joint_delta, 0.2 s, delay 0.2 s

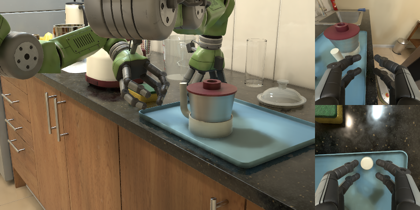R joints -25 28 48 16 40 -104 67, 593 84 25, 3 17 -99, 99 -17 0, 40, tips 18 -28 146, 18 28 146, -18 28 146, -18 -27 146. L joints 14 -27 63 63 122 -150 57, 398 71 72, -13 -85 -51, -99 15 -1, 29, tips 19 22 147, 18 -23 146, -18 -22 147, -18 23 146. Torso joints 780. Base. Camera -192 -585 333, 65 70 -30, 73 -68 -1

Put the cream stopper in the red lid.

R499499501501499501500489t500508500i500492500m500492500r500507500 L500500500500500500500501t500500499i500500501m500500500r500500500 B500500500
